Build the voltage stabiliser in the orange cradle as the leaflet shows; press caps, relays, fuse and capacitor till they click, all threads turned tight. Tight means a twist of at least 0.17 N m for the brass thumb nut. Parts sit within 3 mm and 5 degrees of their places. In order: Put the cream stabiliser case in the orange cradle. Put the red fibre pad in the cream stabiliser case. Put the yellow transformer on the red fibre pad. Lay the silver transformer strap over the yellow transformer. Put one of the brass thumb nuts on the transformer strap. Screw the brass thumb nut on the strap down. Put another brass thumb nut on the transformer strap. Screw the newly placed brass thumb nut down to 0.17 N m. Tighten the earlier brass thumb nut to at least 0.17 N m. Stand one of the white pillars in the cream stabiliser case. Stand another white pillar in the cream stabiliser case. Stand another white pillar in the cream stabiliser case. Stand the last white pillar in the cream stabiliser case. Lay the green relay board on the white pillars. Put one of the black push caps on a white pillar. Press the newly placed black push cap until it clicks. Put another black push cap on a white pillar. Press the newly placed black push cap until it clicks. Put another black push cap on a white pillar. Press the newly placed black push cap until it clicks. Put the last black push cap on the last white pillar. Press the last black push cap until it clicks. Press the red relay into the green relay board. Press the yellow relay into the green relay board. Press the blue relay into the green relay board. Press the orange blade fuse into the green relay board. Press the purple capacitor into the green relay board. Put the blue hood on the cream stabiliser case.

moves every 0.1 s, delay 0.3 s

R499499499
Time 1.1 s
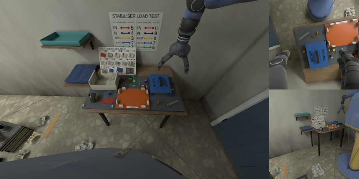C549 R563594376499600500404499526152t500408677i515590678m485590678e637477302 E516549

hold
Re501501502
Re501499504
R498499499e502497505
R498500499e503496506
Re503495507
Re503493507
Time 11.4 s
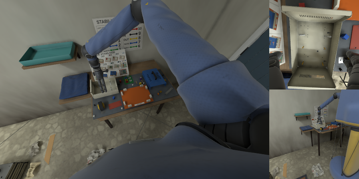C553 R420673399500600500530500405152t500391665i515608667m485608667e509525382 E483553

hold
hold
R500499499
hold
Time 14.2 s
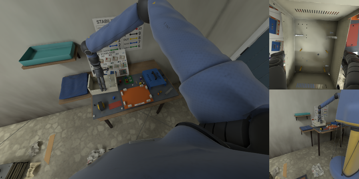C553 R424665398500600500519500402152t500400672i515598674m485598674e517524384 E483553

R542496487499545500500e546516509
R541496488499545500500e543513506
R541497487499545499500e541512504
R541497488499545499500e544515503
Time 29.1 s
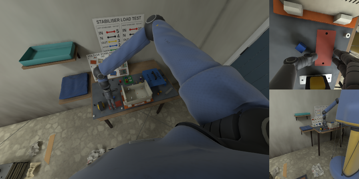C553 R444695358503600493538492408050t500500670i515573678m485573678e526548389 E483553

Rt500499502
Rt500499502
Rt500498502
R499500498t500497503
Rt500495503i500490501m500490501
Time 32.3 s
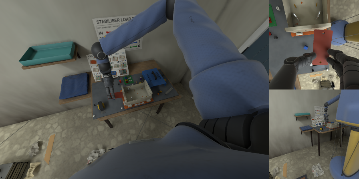C553 R454655361500600492506492401035t500496674i515553680m485553680e548522388 E483553

R549499514499546499500e565512490
R545500513500542499500e558511488
R537505511500535499500e548513489
R528511508500527499500e535512491
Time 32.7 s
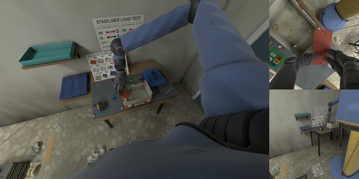C553 R475654368494600493443490419035t500496674i515553680m485553680e577527387 E483553

R519521505500519499500e523517495
R512527503500512500500e513521498
R506525501500506500500
R502517499
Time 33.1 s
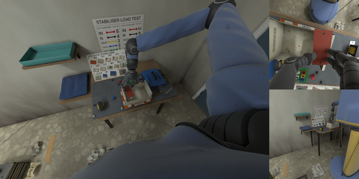C553 R491657374491600496409490459035t500496674i515553680m485553680e597532382 E483553

R500508499
R499501499
hold
hold
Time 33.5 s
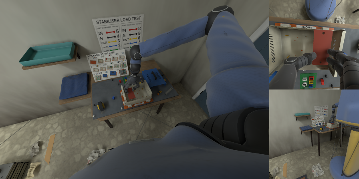C553 R494667374491600496405490470035t500496674i515553680m485553680e600539382 E483553

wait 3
R499499498
R499500497
R500501497499501501500
R500501497
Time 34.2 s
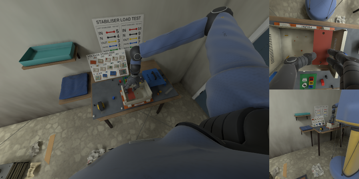C553 R494668375491600497405490470035t500496674i515553680m485553680e600539382 E483553

R500502498
R499503498
R498503499
R499503499
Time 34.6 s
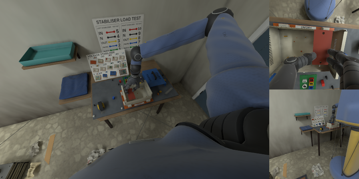C553 R495669374490599496405489471035t500496674i515553680m485553680e601540382 E483553

R499503498
R500503498
R499502499t500505495
hold
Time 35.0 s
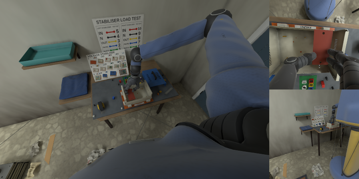C553 R494670374490599496405489471035t500496674i515553680m485553680e600542382 E483553

R499499499t500504495
Rt500507494
Rt500508495
R500504499t500510496
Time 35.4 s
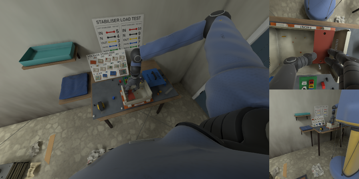C553 R494672374490599496405489471031t500497672i515554680m485547679e600543382 E483553

R500514499
R499523498500499500500e496513502
R499527498
R499527499
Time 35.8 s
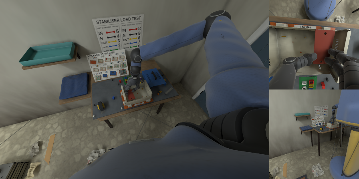C553 R494673374490599496405489471030t500499670i515556680m485546679e600543383 E483553

R500526499
R501526496t500496502
R502524494t500492505i500491501
R503522493t500491505
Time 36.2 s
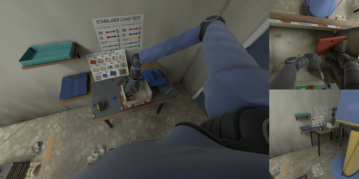C553 R494682375490599495405489470028t500501670i515558679m485546679e598548383 E483553

Rt500491505
Rt500492504
R503509495t500502499m500496500
hold
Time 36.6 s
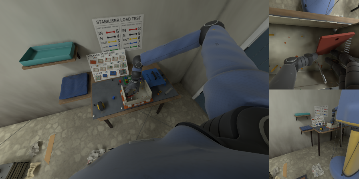C553 R493686376485599494405484472033t500498671i515562676m485546679e601553383 E483553

R500501498t500508496
Rt500508496
Rt500506497
Rt500501499
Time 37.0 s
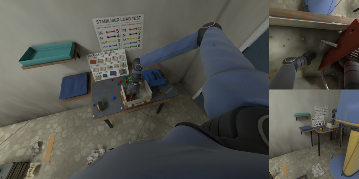C553 R495690374489599495405487471031t500496672i515554679m485545679e599555383 E483553

hold
R499498499500501500500t500498501
R499496498499503501500
R499493497498504502500t500499501
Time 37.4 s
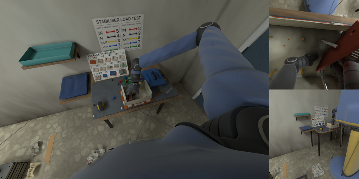C553 R495690374490599496405489470023t500502669i515552679m485545679e597554384 E483553

R499492497498504502500
R498493498498504501500
hold
hold
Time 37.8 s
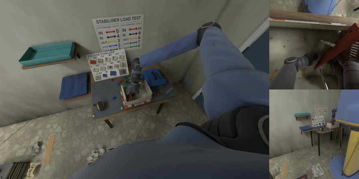C553 R494689373488599494404487473025t500501670i515552679m485545679e599554383 E483553

R500499499
hold
hold
Rt500496502
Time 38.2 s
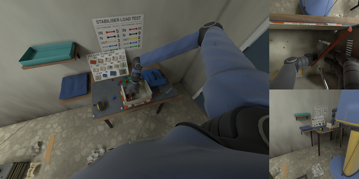C553 R494688373487599493404486477025t500500670i515552679m485545679e600554383 E483553

Rt500493503
Rt500493502
Rt500494502
Rt500494501
Rt500493501
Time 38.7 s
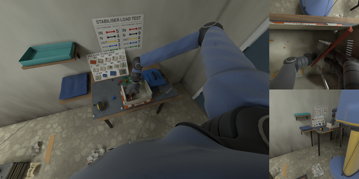C553 R494688373487599493404486477029t500497672i515552679m485545679e600554383 E483553

Rt500493501
Rt500493502
Rt500492502
Rt500493501
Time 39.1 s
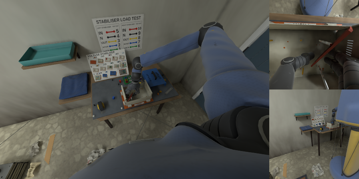C553 R494688373487599493404486477037t500489674i515552679m485545679e600554383 E483553

Rt500493501
Rt500493501
R499499499500501500500t500493501
R499497498499502501500t500494500
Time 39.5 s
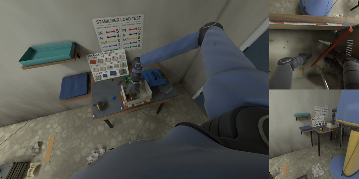C553 R494688373487599493404486477046t500480676i515552679m485545679e600554383 E483553

R499495498499503501500
R499494498498503501500
R498494498498503502500
R498495498498504502500
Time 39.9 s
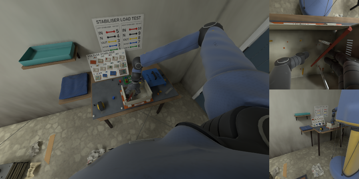C553 R494688373487599493403485478054t500472677i515552679m485545679e601554382 E483553

R499495498498504501500
R499496498497502501500
R499497498497501501500
R499498499496501501500
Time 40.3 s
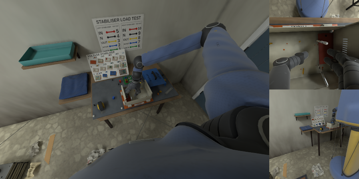C553 R494686373484598491403483484056t500470676i515552679m485545679e603554381 E483553

R499498499496502501500
R500498499496502501500
R500497498496501500500
R499497499496501500500
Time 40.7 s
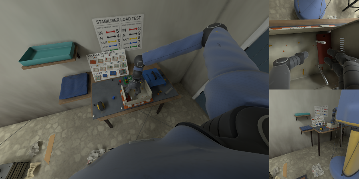C553 R493685372482597486403481487056t500470676i515552679m485545679e605555381 E483553

R498498499496501501500
R499498498496501501500
R500497498497501501500
R499497499497501501500
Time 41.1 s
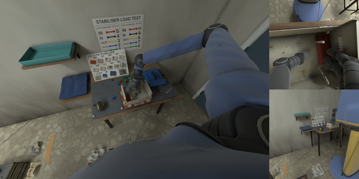C553 R493684372481596481403479490056t500470676i515552679m485545679e606555380 E483553

R499498499496501501500
R499498499496502501500e501500500
R500498499496502501500
R500497499496501501500
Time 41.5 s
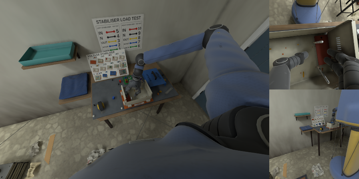C553 R493684372479595476403477493056t500470676i515552679m485545679e607556380 E483553

R499498499496501501500
R499497499497501501500
R499497499497501501500
R499497498496501501500
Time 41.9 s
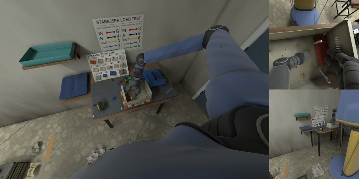C553 R493684372478593471403476497056t500470676i515552679m485545679e608557380 E483553

R499498498496501501500
R499498498497502501500
R499497498497502501500
R499496498497502501500
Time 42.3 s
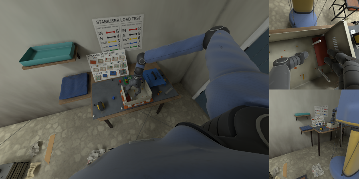C553 R493683371476591467403474499056t500470676i515552679m485545679e609557379 E483553

R498496498497502501500
R498496498497502501500
R498496498497502502500
R499496498497502502500
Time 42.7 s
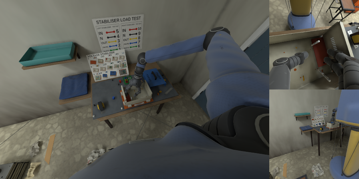C553 R493682371473589463404473503056t500470676i515552679m485545679e610558378 E483553

R500497498497502501500
R499496498497502501500
R498496498497502501500
R498496498497502501500
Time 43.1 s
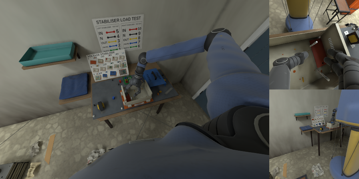C553 R492681371470587460405471507056t500470676i515552679m485545679e612559378 E483553

R499497498497502501500
R499497498497502502500
R499497498497501502500
hold
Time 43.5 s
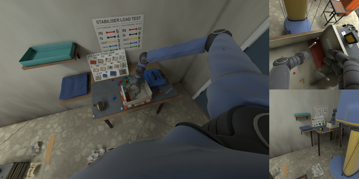C553 R492680370468584457405470512056t500470676i515552679m485545679e613560377 E483553

R499498499
Ri500499500
Ri500498500
Ri500496500
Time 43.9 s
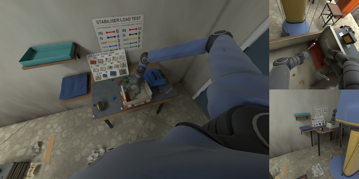C553 R491679370465582454406468514056t500470676i515551679m485545679e614561376 E483553

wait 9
R500492500505496496500
R500485501511491492500
R499480501515488490500
R500479501517486489500i500499500e469465514
